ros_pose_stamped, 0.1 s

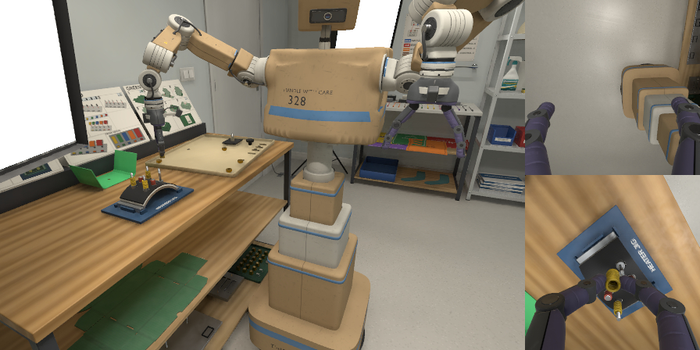R 382 -451 174, 0 0 -100, 63 78 0, 10, tips 0 -13 145, 0 13 146. L 389 333 284, 0 0 -100, 0 -100 0, 126, tips 0 75 146, 0 -74 147. Base. Camera 1113 302 485, -83 -41 -38, -44 90 -2
right_pose: {position: {x: 0.3820, y: -0.4515, z: 0.1743}, orientation: {x: -0.335, y: -0.942, z: 0.002, w: 0.001}}
right_gripper: {position: 0.0104}
right_thumb: {thumb_x: 0.0000, thumb_y: -0.0135, thumb_z: 0.1452}
right_index: {index_x: 0.0000, index_y: 0.0135, index_z: 0.1456}
left_pose: {position: {x: 0.3894, y: 0.3330, z: 0.2843}, orientation: {x: 1.000, y: 0.000, z: -0.002, w: 0.001}}
left_gripper: {position: 0.1261}
left_thumb: {thumb_x: 0.0000, thumb_y: 0.0746, thumb_z: 0.1460}
left_index: {index_x: 0.0000, index_y: -0.0740, index_z: 0.1466}
base: {forward: 0.0000, left: 0.0000, turn_left: 0.000}

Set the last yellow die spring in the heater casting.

right_pose: {position: {x: 0.3817, y: -0.4521, z: 0.1743}, orientation: {x: -0.335, y: -0.942, z: 0.001, w: 0.000}}
right_gripper: {position: 0.0000}
right_thumb: {thumb_x: 0.0000, thumb_y: -0.0027, thumb_z: 0.1406}
right_index: {index_x: 0.0000, index_y: -0.0034, index_z: 0.1383}
left_pose: {position: {x: 0.3889, y: 0.3326, z: 0.2847}, orientation: {x: 1.000, y: 0.000, z: -0.001, w: 0.000}}
base: {forward: 0.0129, left: 0.0001, turn_left: 0.000}
